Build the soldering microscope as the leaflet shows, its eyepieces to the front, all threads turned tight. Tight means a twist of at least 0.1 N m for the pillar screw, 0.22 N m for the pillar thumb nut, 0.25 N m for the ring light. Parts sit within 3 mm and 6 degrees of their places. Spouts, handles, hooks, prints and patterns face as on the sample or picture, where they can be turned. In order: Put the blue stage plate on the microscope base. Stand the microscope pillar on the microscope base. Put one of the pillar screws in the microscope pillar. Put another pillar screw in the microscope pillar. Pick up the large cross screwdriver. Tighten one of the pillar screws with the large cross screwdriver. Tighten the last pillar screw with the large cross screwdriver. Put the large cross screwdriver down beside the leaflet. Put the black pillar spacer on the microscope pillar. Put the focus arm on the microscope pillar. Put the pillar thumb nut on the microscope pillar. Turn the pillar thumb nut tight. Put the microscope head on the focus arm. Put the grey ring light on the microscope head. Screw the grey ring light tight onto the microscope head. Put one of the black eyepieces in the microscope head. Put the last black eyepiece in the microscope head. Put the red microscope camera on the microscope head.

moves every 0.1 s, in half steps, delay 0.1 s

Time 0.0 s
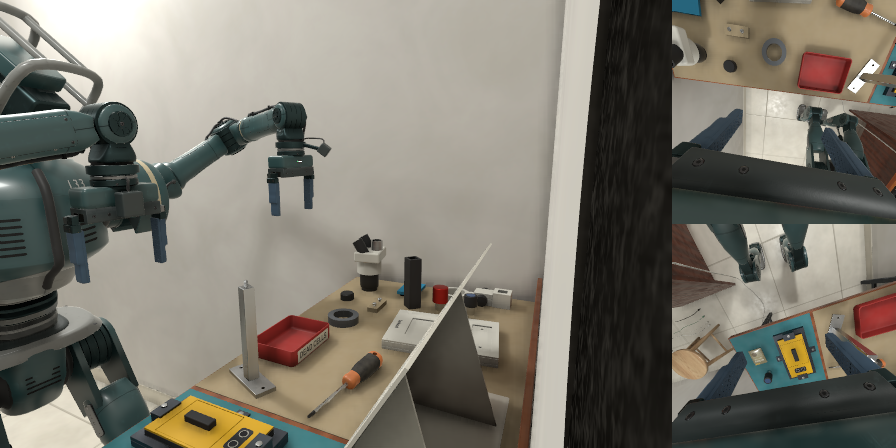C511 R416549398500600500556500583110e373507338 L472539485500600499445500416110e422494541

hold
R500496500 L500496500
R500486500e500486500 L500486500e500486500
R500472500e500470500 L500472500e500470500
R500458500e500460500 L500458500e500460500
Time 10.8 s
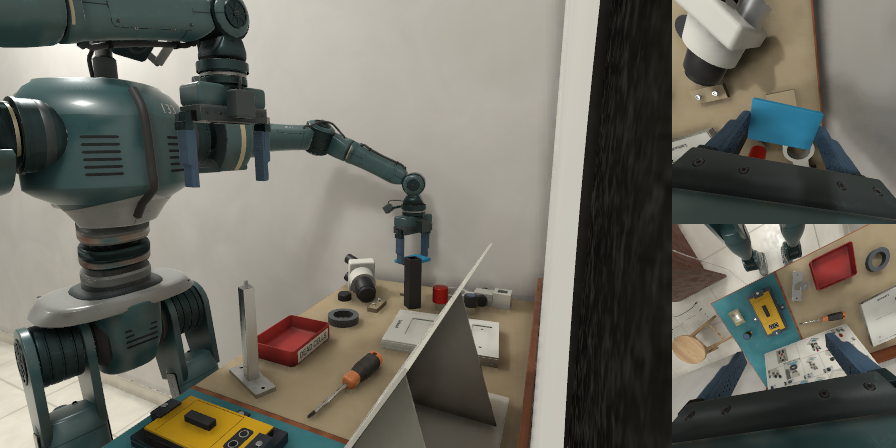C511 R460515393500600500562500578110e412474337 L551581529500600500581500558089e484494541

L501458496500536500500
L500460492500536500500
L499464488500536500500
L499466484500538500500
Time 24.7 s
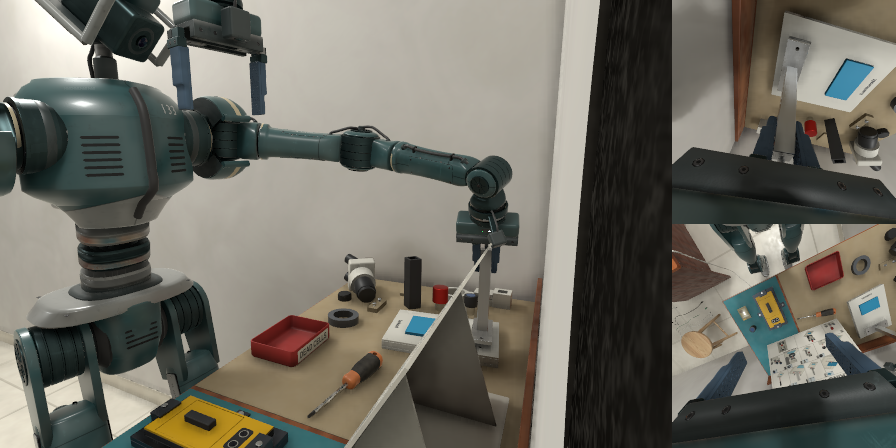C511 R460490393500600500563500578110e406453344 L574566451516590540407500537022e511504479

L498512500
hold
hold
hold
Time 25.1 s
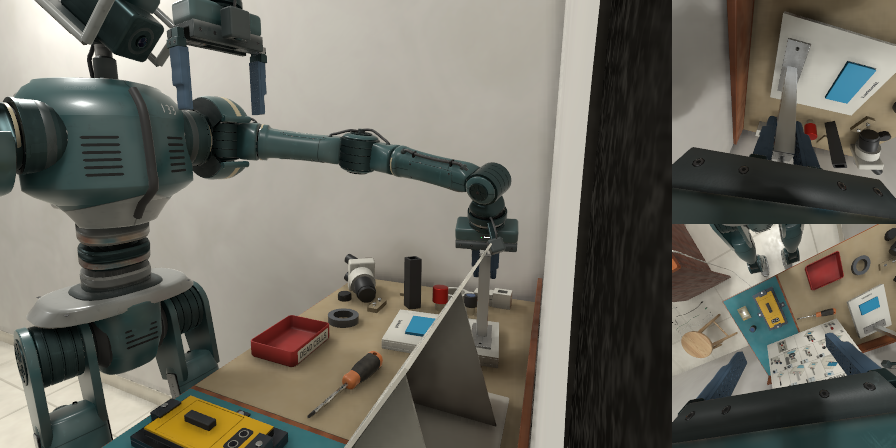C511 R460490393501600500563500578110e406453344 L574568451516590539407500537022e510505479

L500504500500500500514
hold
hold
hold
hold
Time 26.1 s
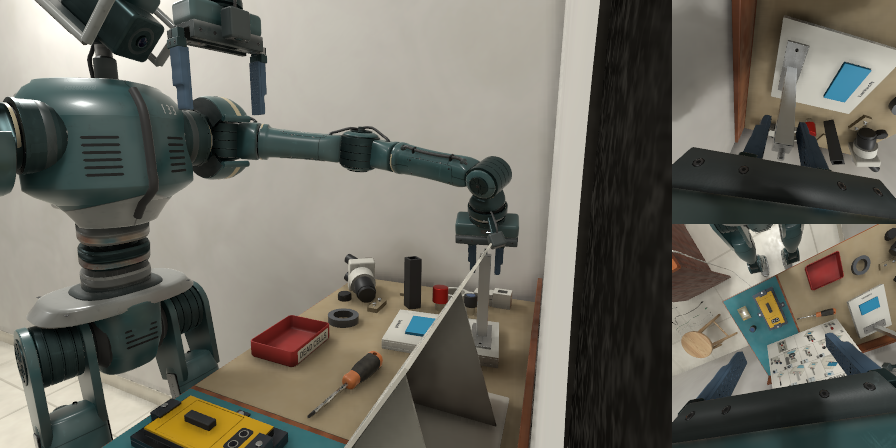C511 R460490393501600500563500578110e406453344 L573564449516591539407500537036e511503479

L472452494498510500500
L458480524498520500500
L446506551498528502500
L436518563498532502500
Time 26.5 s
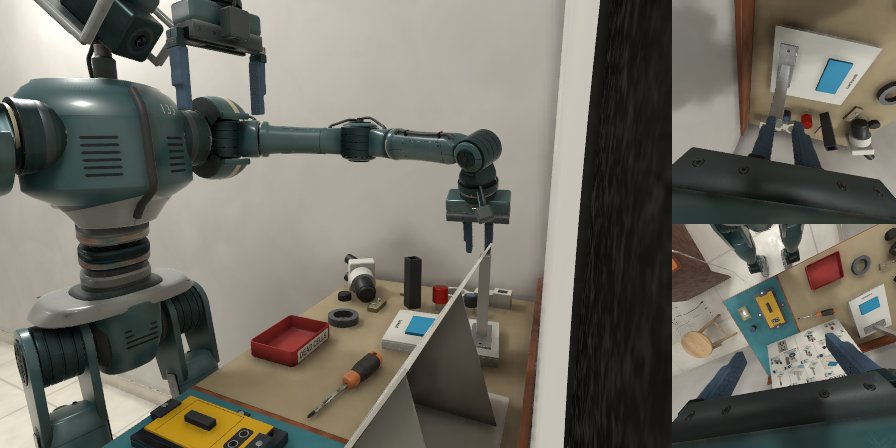C511 R460490393501600500563500578110e406453344 L567554447519591537410501544024e511499487

L433526568498534502500
L433528568498536502500
L434530570498536500500
L436532572498536500500
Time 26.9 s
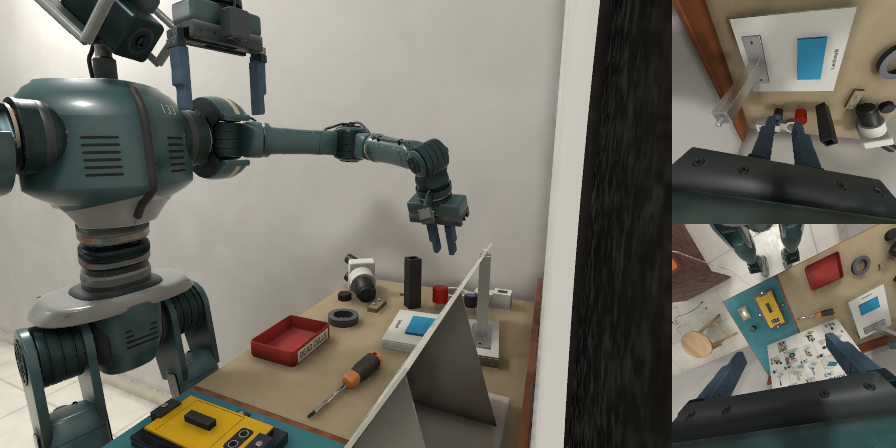C511 R460490393500600500563500578110e406453344 L554558461528591531424501565024e505500511

L438534571500536500500
L439536569500534500500
L440538571502534498500
L444538570502534498500
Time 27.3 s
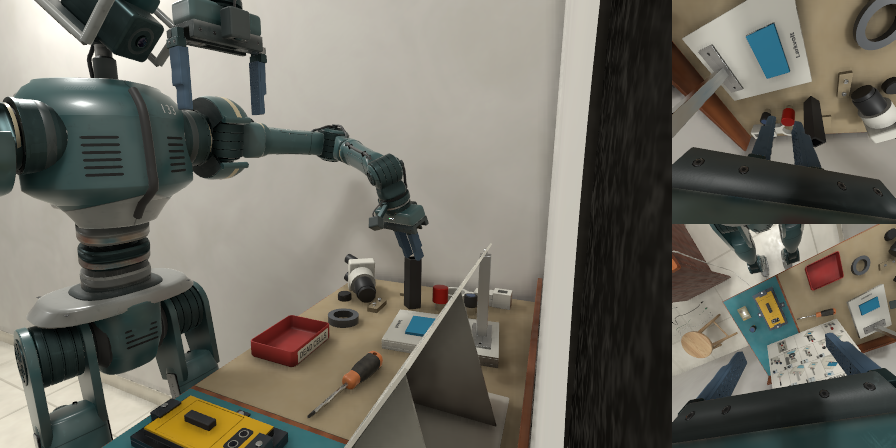C511 R460490393500600500563500578110e406453344 L541565476536591522444502583024e493499532

L446538569502536498500
L446540569501536496500e418480565
L448540569501534496500e417476553
L452544568503534495500e425474541
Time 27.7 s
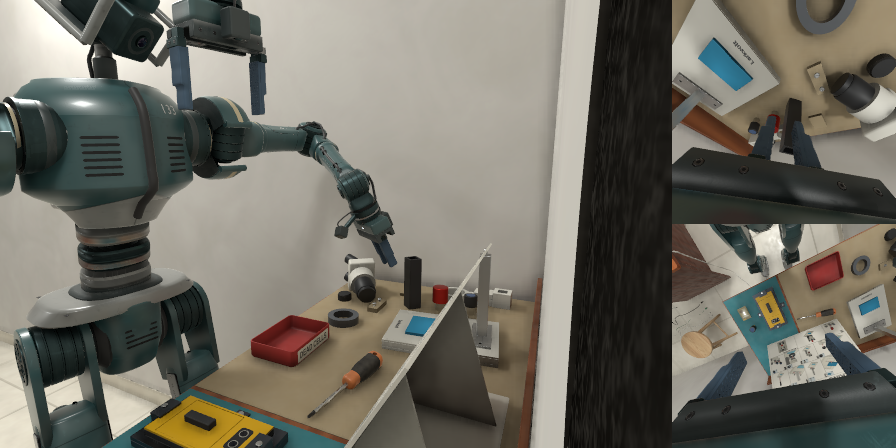C511 R460490393500600500563500578110e406453344 L529574491543589513467502594024e476495547

L471558562503534495500e448480526
L491570551503530493500
L505572534503520495500
L510562516502510498500
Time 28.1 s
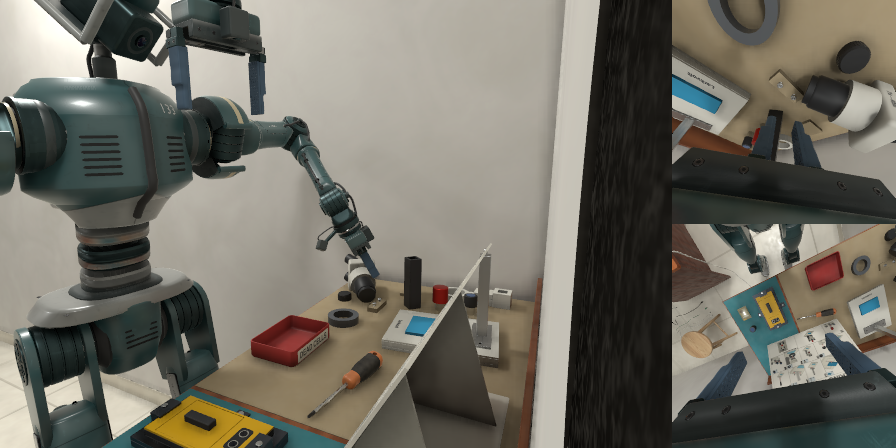C511 R460490393501600500563500578110e406453344 L523586505549587504491501600024e465492553

L509536504
hold
hold
hold
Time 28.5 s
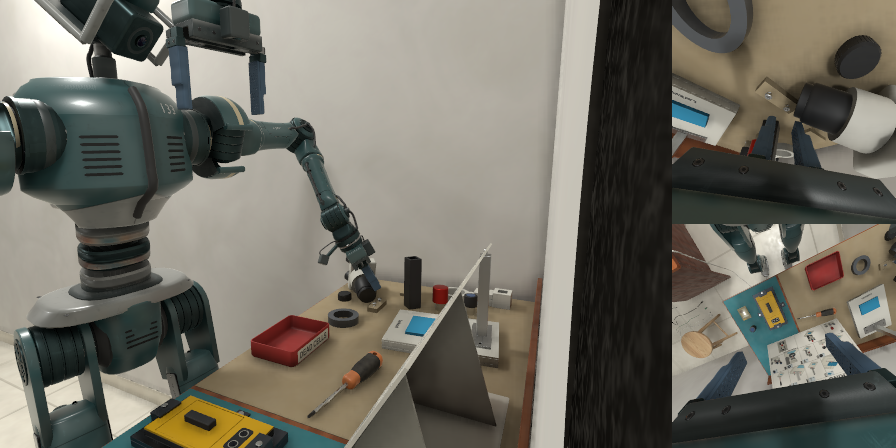C511 R460490393501600500563500578110e406453344 L524594506551586502496500600024e469493551

L500506502
L502510502
L509526504498500502500
L513546505499500504495
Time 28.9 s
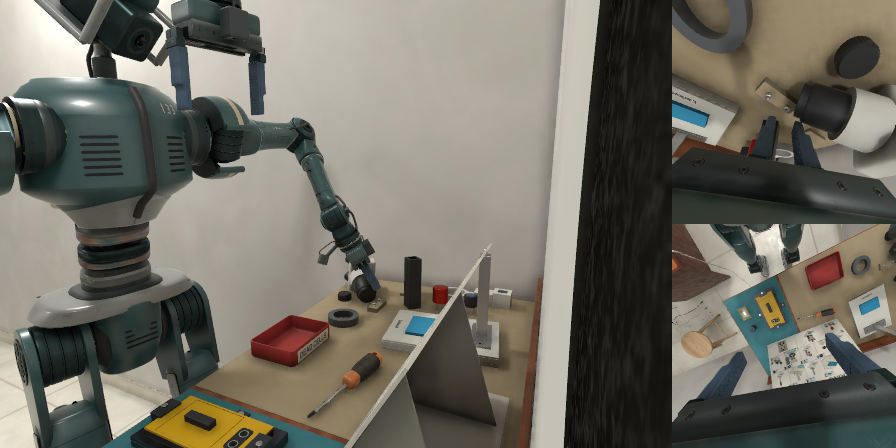C511 R460490393501600500563500578110e406453344 L525594506551586502496500600023e470493551

L510558508
L511548504
L507522503
L500500500500500500500
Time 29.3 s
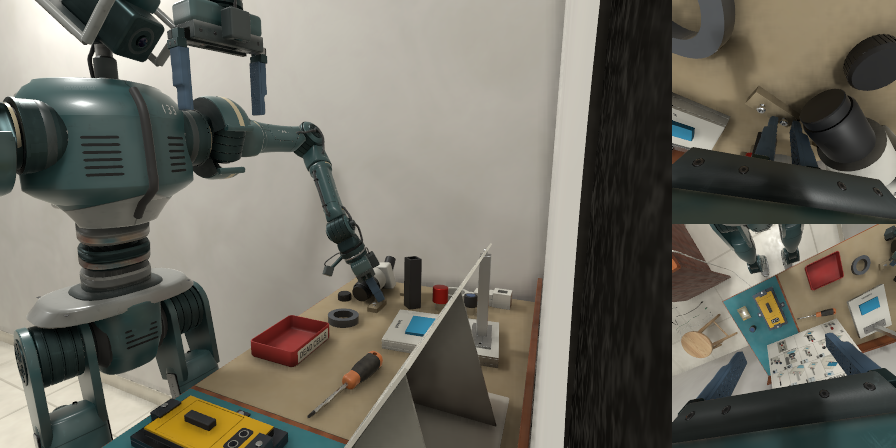C511 R460490393500600500563500578110e406453344 L527603507549587502497500600018e476496547

hold
hold
hold
hold
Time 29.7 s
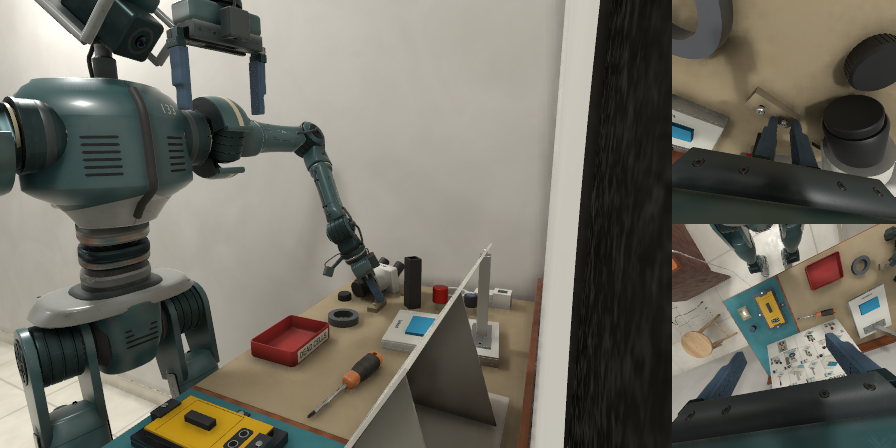C511 R460490393501600500563500578110e406453344 L527603507549587502497500600018e476496547

L502500498500498498500
L501500496500498498481
L500500498500500498500
hold
hold
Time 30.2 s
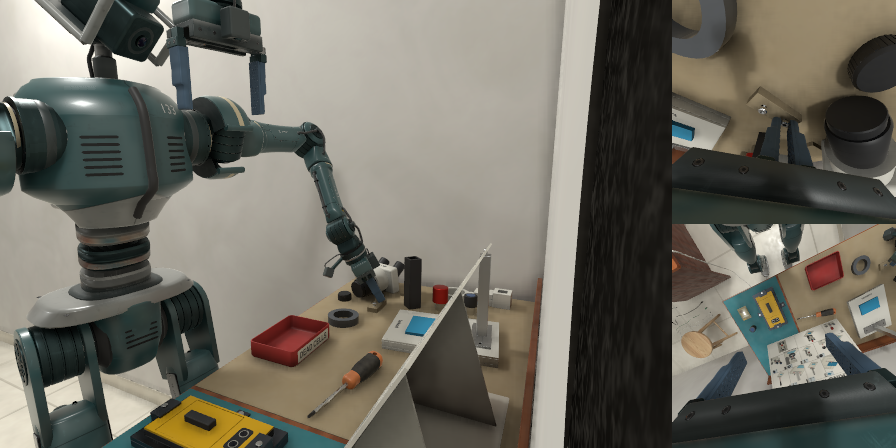C511 R460490393501600500563500578110e406453344 L528603507550586502496500600010e477497547

L500500500
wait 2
L500484500
L499466496
L495458487
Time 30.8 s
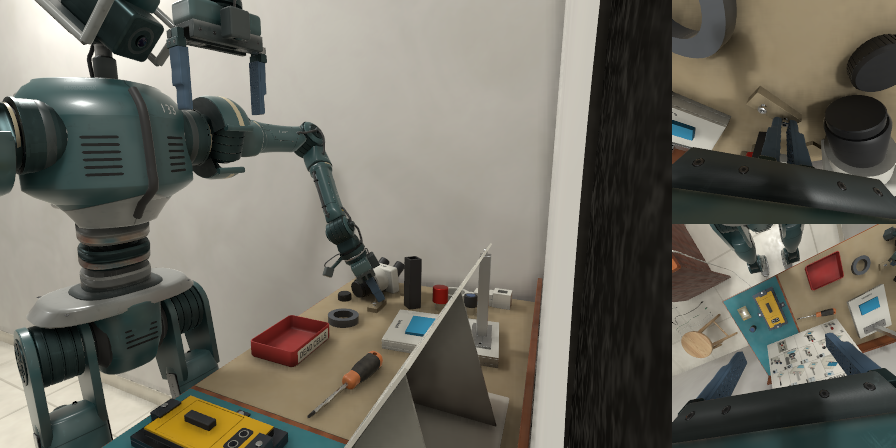C511 R460490393501600500563500578110e406453344 L527602507550586502496500600009e476496548

L490456474
L485452450
L487448431500502500500
L515446429500508500500
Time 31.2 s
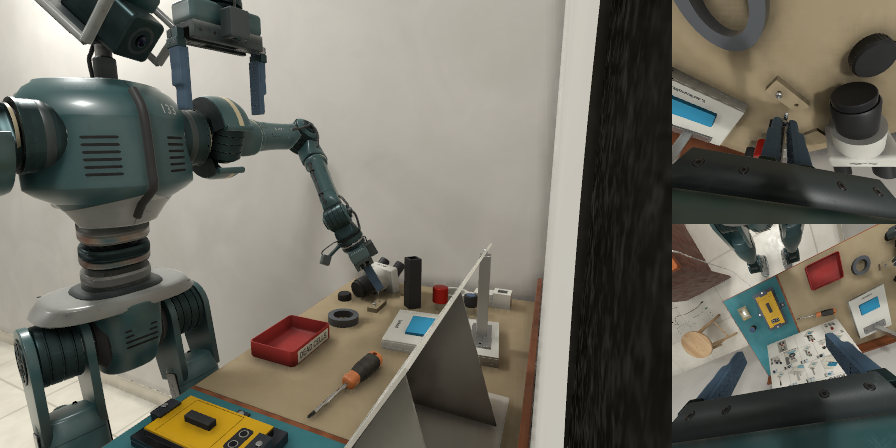C511 R460490393501600500563500578110e406453344 L525592501550586502496500600009e472494550

L550446440500516500500
L576446453500520500500
L587450460498520500500
L591462459498520500500
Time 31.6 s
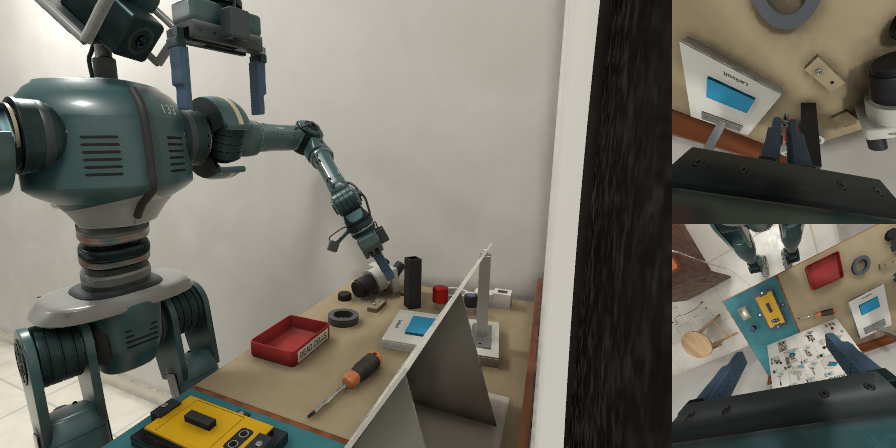C511 R460490393501600500563500578110e406453344 L534580488550587497506500600009e476495547

L594476455500520498500
L595494446500520498500
L589512441500520498500
L581532441502518498500e563520435
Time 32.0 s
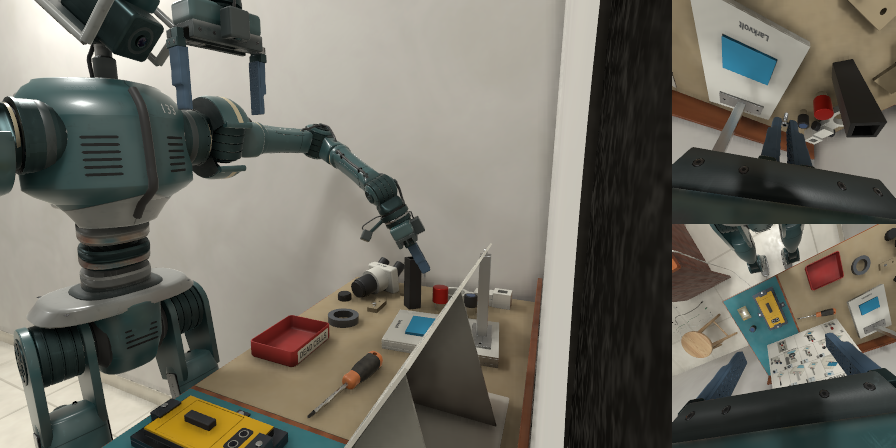C511 R460490393501600500563500578110e406453344 L553575478549587489520501598009e485498540

L577546440502516498500
L575550440502514498500
L568556444500512500500
L552552456500510498500
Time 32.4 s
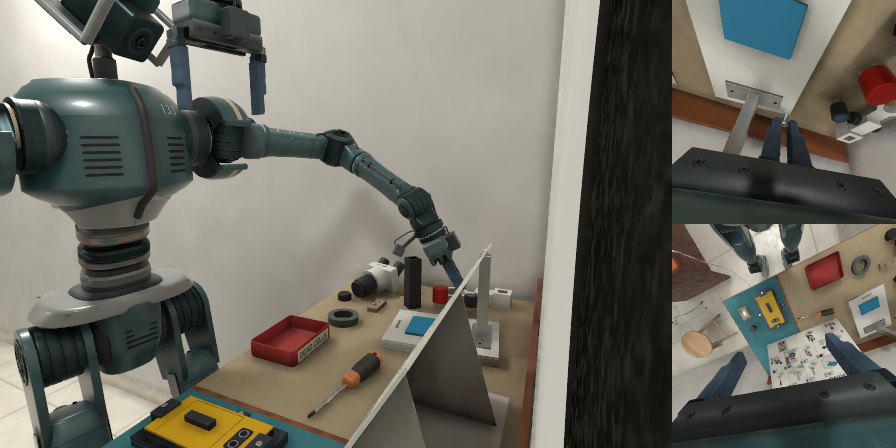C511 R460490393501600500563500578110e406453344 L570583465548586484532500595009e498503525

L533546472500506498500
L516530488
L503512497
hold
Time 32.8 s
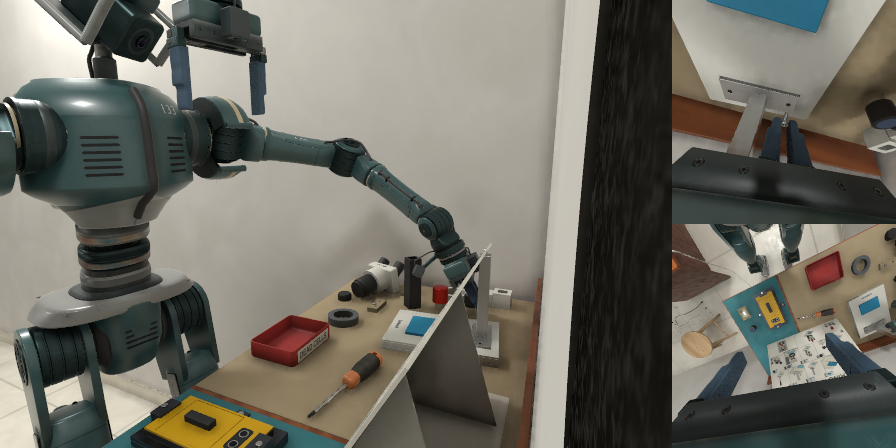C511 R460490393501600500563500578110e406453344 L578592458547586481537501593009e504509513

hold
hold
hold
L503512503502502500500
L505522503
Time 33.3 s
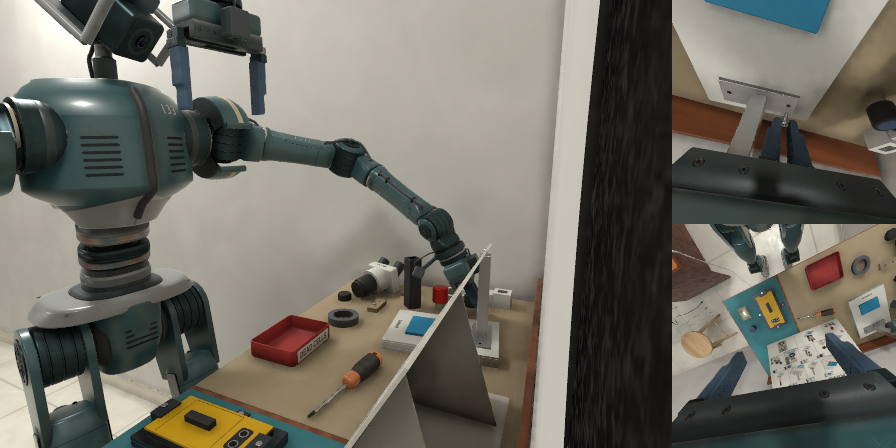C511 R460490393501600500563500578110e406453344 L578592458547586481537500593009e504509513

L502522502
L502516500
hold
L500504502
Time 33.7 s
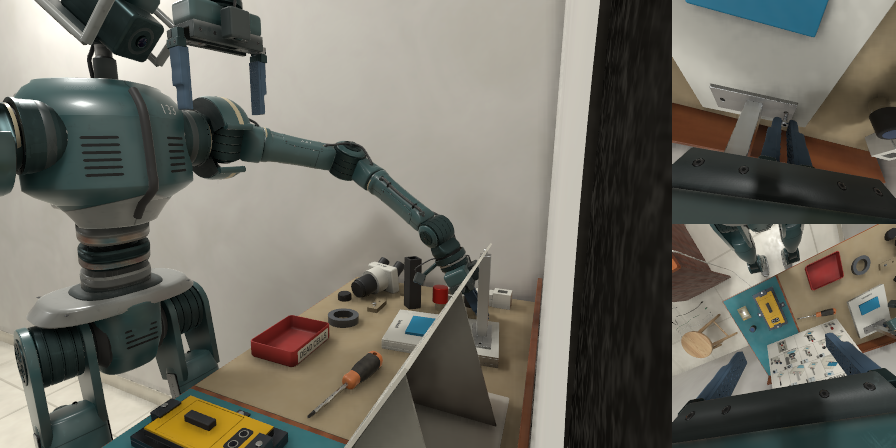C511 R460490393501600500563500578110e406453344 L579596458547586481537500593009e504511511

hold
hold
L500504502
L500508502
L500512502
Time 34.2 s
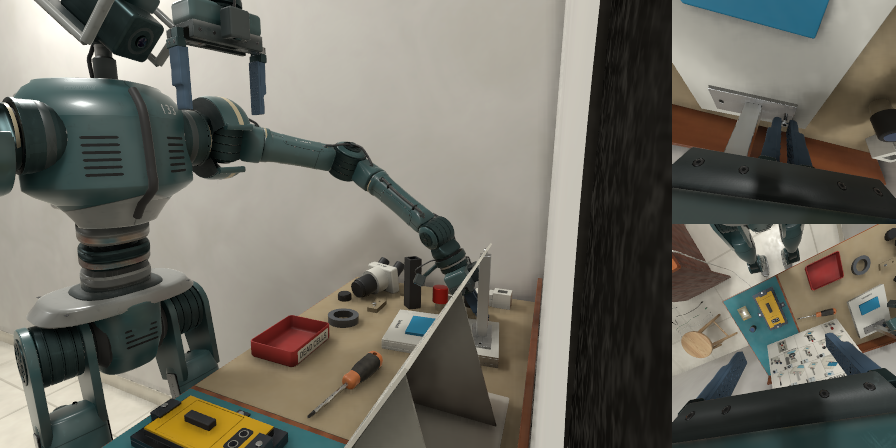C511 R460490393501600500563500578110e406453344 L579597458547586481537500593009e504511511

L500510500
L500508502
hold
hold
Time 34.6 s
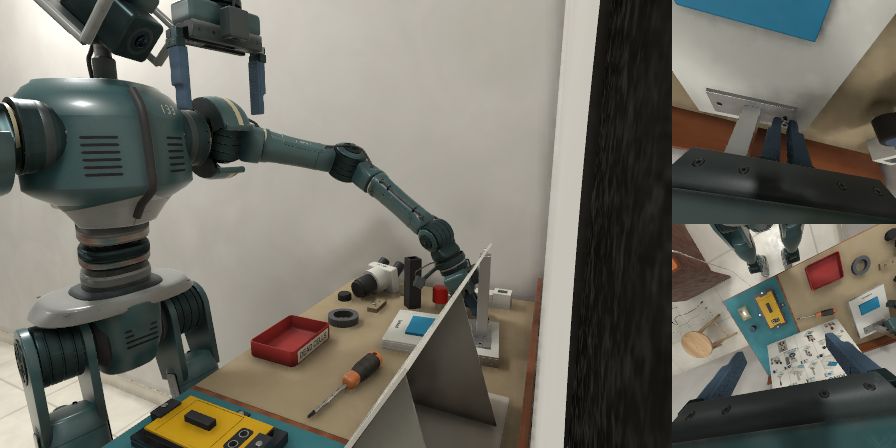C511 R460490393501600500563500578110e406453344 L579598458548586481537500593009e504512511

L500508502502500502514
hold
hold
R500500500
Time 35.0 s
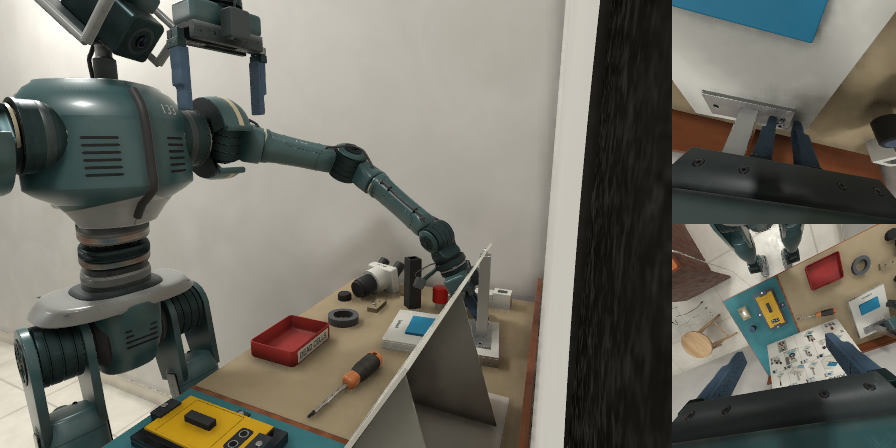C511 R460490393501600500563500578110e406453344 L579599459547586482537499593023e504512510

hold
L500500498
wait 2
L494492501
L489482505498498500500
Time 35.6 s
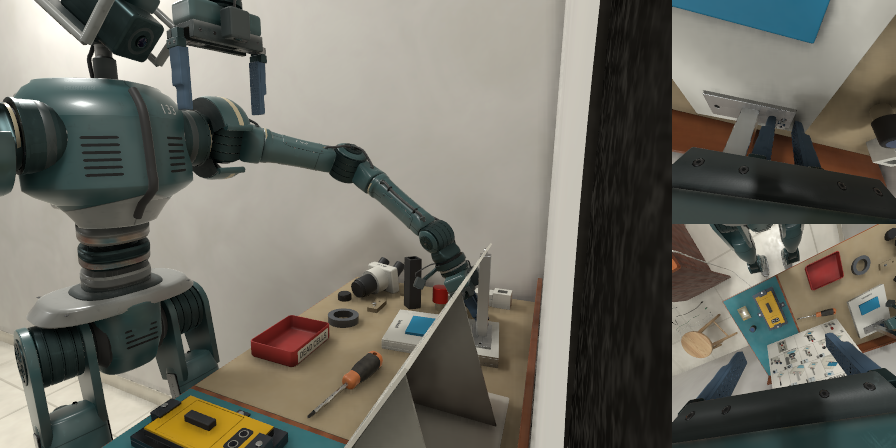C511 R460490393501600500563500578110e406453344 L579599458547586482537499593023e504512510

L484464520495490503500
L479452533491482506500
L477448544487474507500
L478452550486470509500
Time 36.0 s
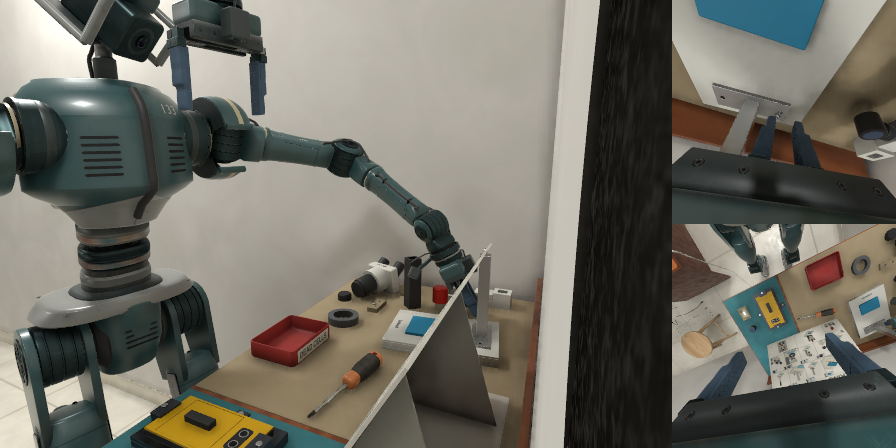C511 R460490393501600500563500578110e406453344 L575592462546587482531503595023e502508517

L479454552484468510500
L481454553484468510500
L479452554484468512500
L481452551484468512500
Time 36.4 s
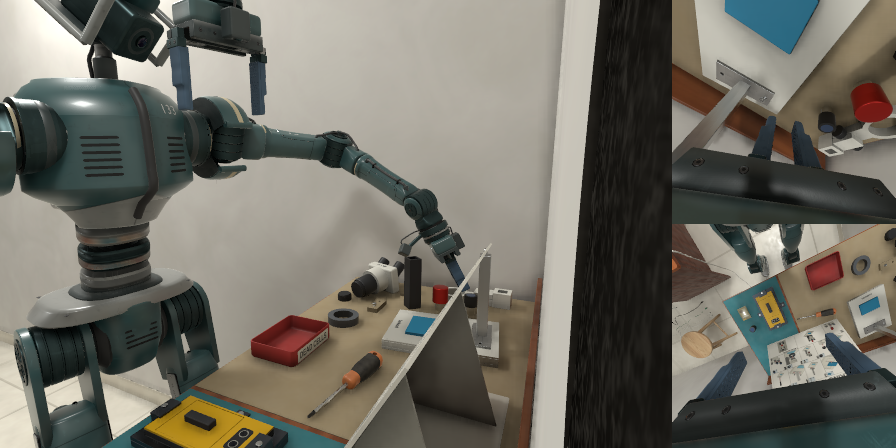C511 R460490393500600500563500578110e406453344 L571582473545588482508516598023e495503529

L481454551484468510500
L481456551484468510500
L479454552484468510500
L479454552484466510500
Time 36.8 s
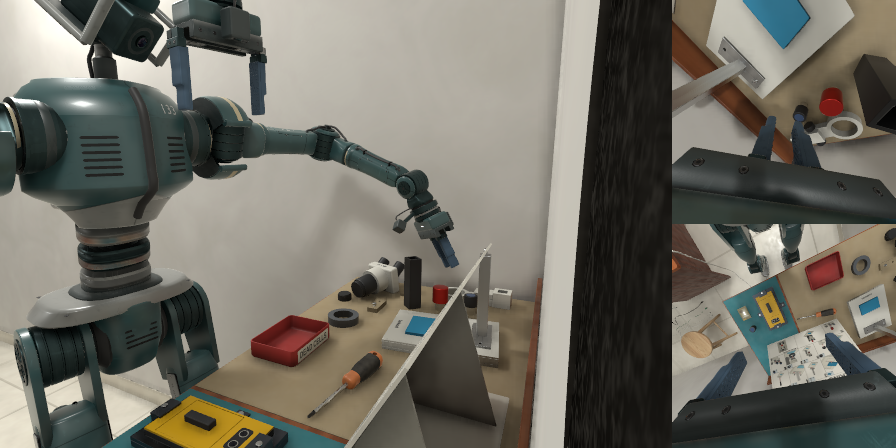C511 R460490393500600500563500578110e406453344 L567572484542589482483527595023e487499539

L477458552484466512500
L474462551484468512500
L470466550484468510500
L466472551486468509500e454496533
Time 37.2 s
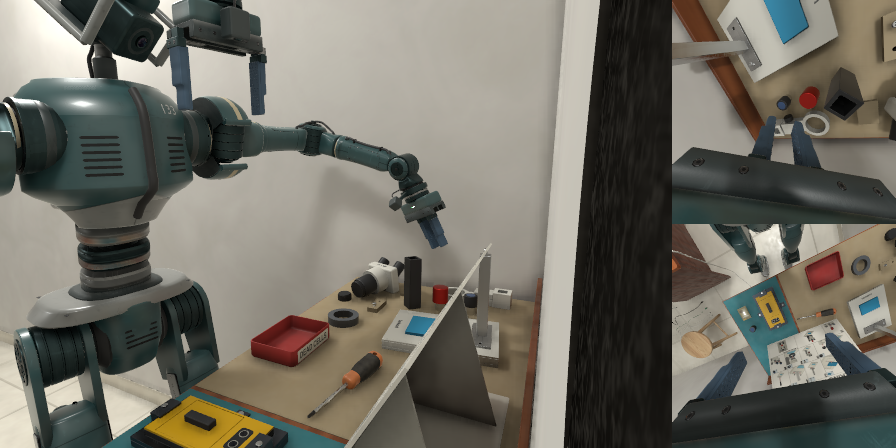C511 R460490393501600500563500578110e406453344 L561563496540590481458536583023e478495546

L462476549486466511500
L457480548486466511500
L453486547486468511500
L451490546486468511500
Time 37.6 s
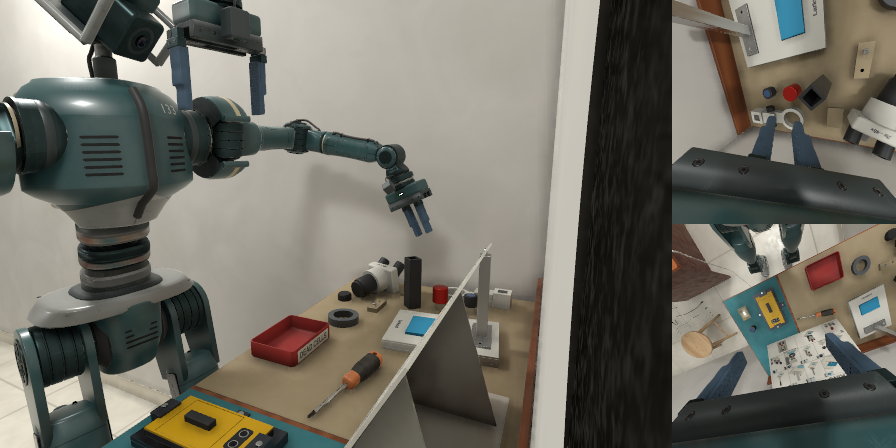C511 R460490393501600500563500578110e406453344 L553557506538591481437540566023e467494552

L446494545486466511500
L444498545486466511500
L442500545486466511500e434500519
L442502544488468511500e439498513
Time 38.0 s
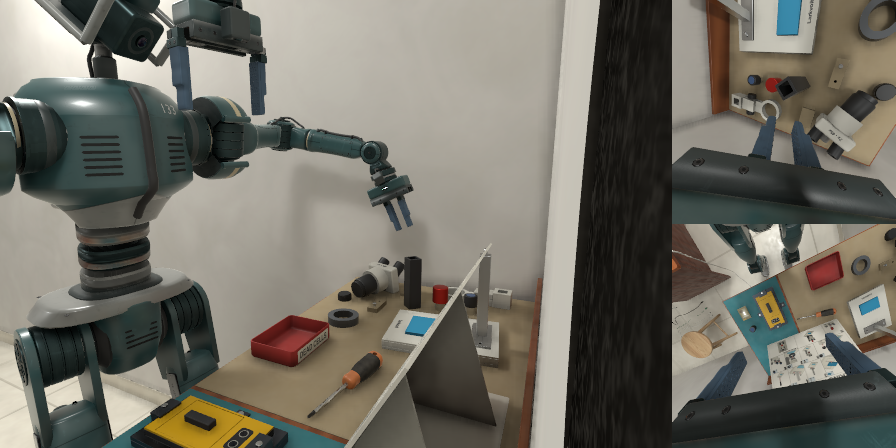C511 R460490393500600500563500578110e406453344 L542556516535591480420540543023e454492557

L445504539488468511500e439496511
L448506534488466511500
L454510524486466511500
L458516515486466511500
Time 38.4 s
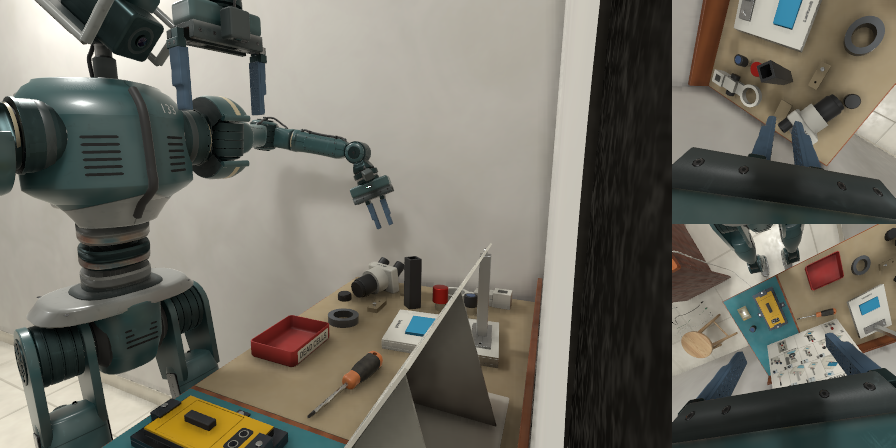C511 R460490393500600500563500578110e406453344 L530556525533592480409537518023e442491560

L466522505488466511500
L472526496488466511500
L479532486488466513500
L483536479488466513500
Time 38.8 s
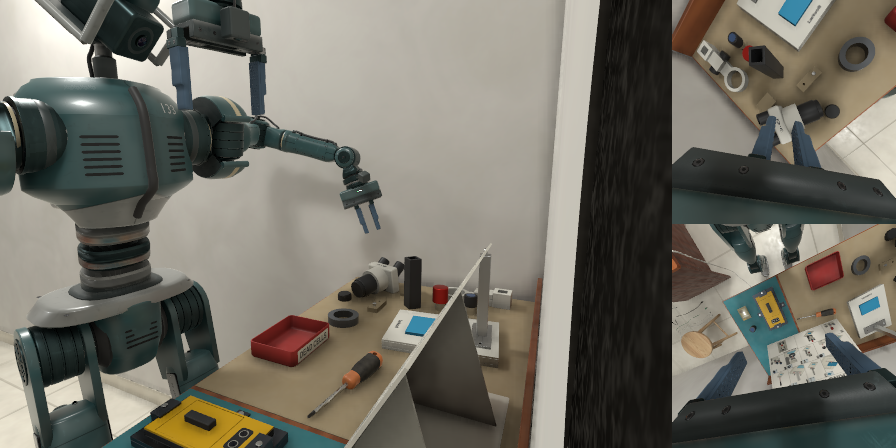C511 R460490393501600500563500578110e406453344 L522561526531593479405530491023e436490560

L491542467490466510500
L495546458490466510500
L499548451488466513500e542512497
L501550449488464513500e546514496
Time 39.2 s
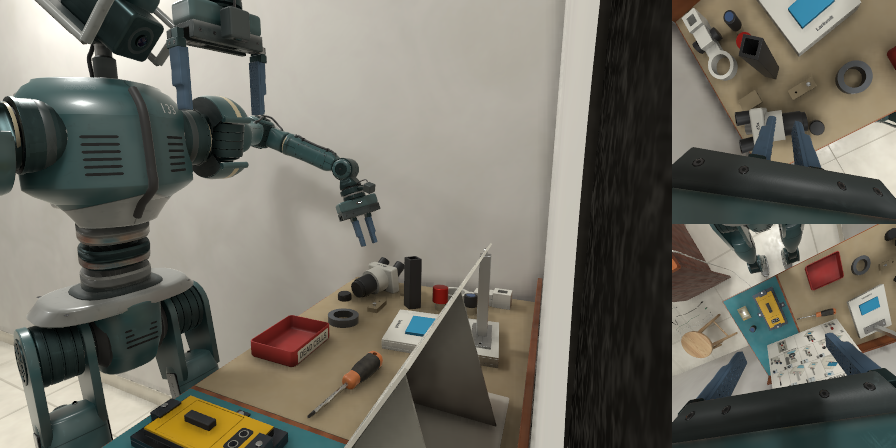C511 R460490393501600500563500578110e406453344 L520569520529594479408520466023e440490560

L503550448490466510500e550514493
L503550448490466510500
L503554448490466512500
L505556448490466510500
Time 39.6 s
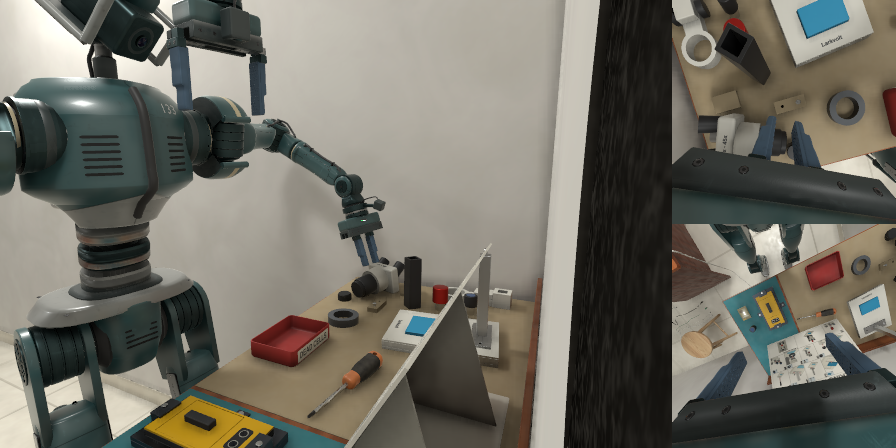C511 R460490393501600500563500578110e406453344 L521580509526594479419509442023e451493558

L505560460492474508500
L507560474495484505500
L504540489
hold
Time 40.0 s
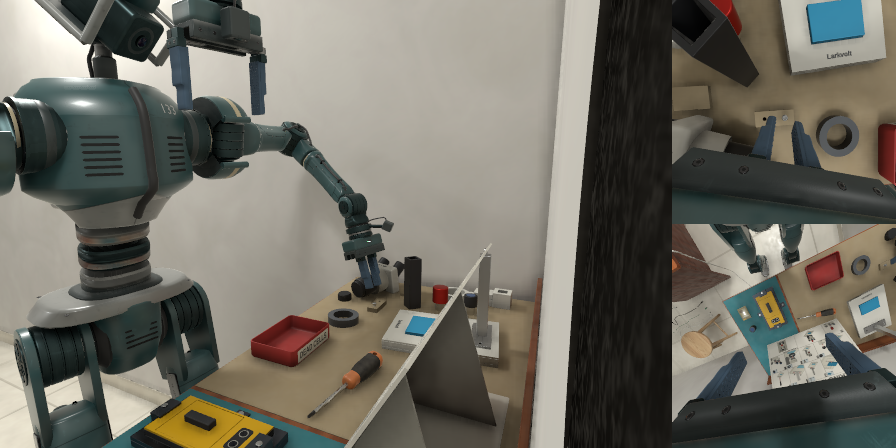C511 R460490393501600500563500578110e406453344 L522593500524595478431501428023e465496554

hold
L500498500
L500502498500500500495
L501518496
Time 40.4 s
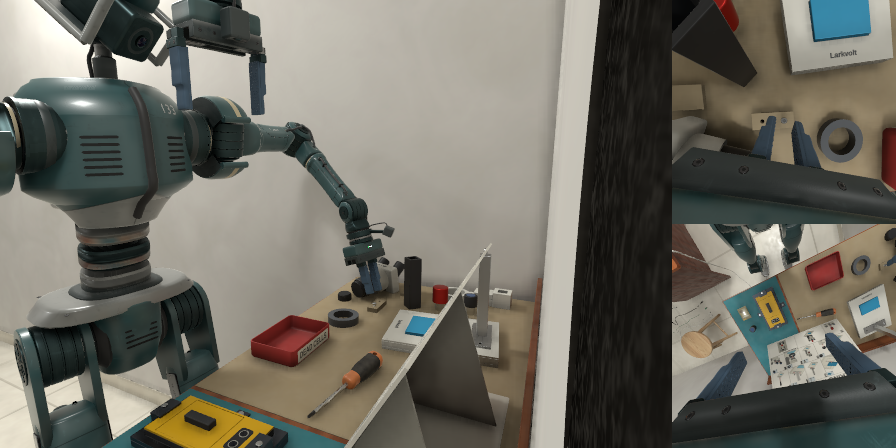C511 R460490393501600500563500578110e406453344 L522595500524595478431501427023e466496553

L501534496498498500500
L503538495
L503532497
L502518498
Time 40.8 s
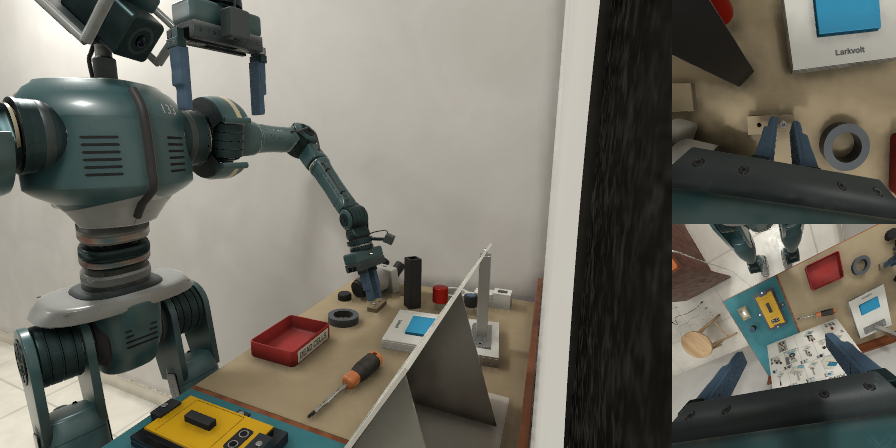C511 R460490393501600500563500578110e406453344 L522601499524594477432500427018e471497550

hold
hold
L500500502500500500481
hold
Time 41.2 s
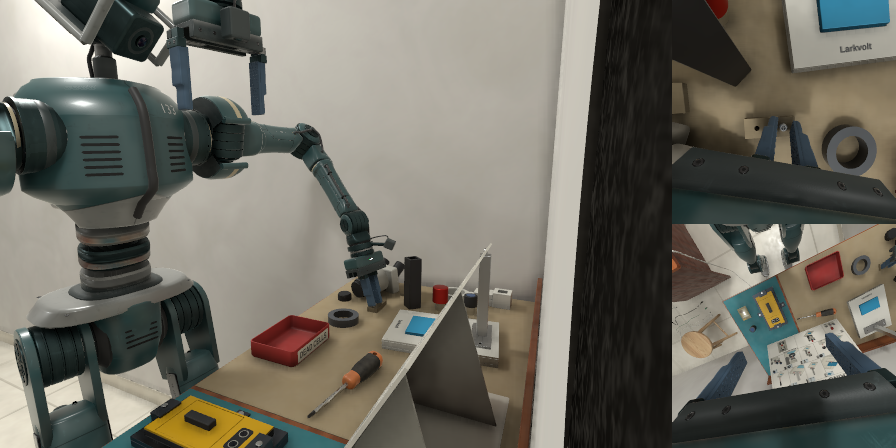C511 R460490393501600500563500578110e406453344 L523603498524594477432500427018e473497549

hold
hold
hold
hold
L500484500
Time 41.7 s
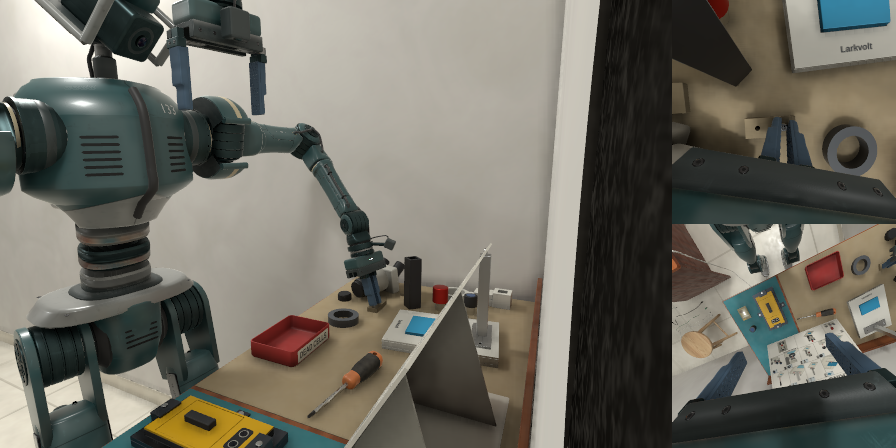C511 R460490393501600500563500578110e406453344 L523603498524594477432500427009e473497549

L500466498
L496454493500498500500
L497450484500492500500
L502448465500482502500
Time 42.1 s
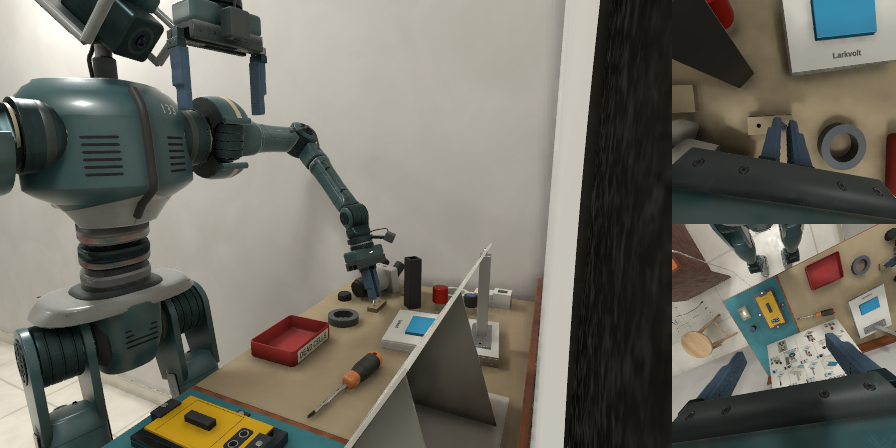C511 R460490393501600500563500578110e406453344 L522597498524594478432500426009e469496552

L513452446500474502500
L534468429502470502500
L550488421502468500500
L561498415500466500500
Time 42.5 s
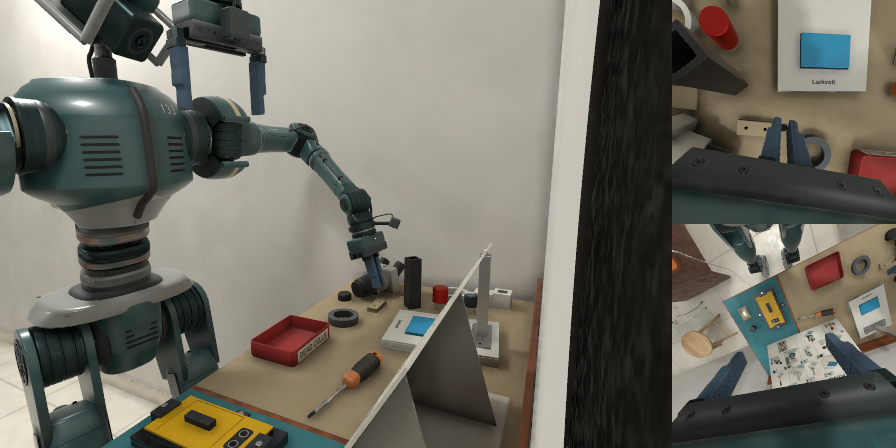C511 R460490393501600500563500578110e406453344 L525587488527595483446500416009e472497550

L563500416500466500500
L561500415500466500500
L561498415500466500500
L562500417500468500500e568504409
